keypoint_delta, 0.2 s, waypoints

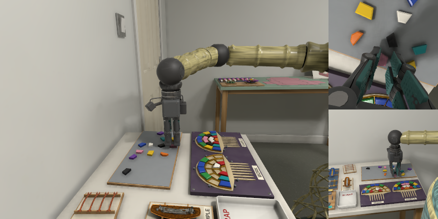R 16 297 631, 0 100 0, 8 0 100, 21. Camera 338, -1 29 96, 100 4 0

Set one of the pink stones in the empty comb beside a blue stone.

R501512500500500500500500500
